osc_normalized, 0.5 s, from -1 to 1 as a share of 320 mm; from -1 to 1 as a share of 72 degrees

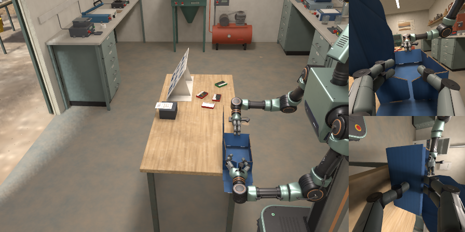R 436 -206 850, 3 92 -39, 0 39 92, 22, tips 0 -4 139, 12 36 148, -12 35 148. L 449 33 883, -3 -100 1, -99 3 -17, 47, tips 0 31 145, 12 -34 147, -12 -33 146. Base. Camera 624 1211 1955, 11 -82 -56, -99 -10 -4

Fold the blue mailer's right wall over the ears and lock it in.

[-0.002, 0.000, -0.017, 0.000, 0.000, 0.000, 0.89, 0.000, -0.006, 0.004, 0.000, 0.000, 0.000, 0.000, 0.000, 0.000, 0.000, 0.000, 0.000, 0.000, 0.000, 0.000, 0.18, 0.000, 0.000, 0.000, 0.000, 0.000, 0.000, 0.000, 0.000, 0.000, 0.000, 0.000, 0.000]
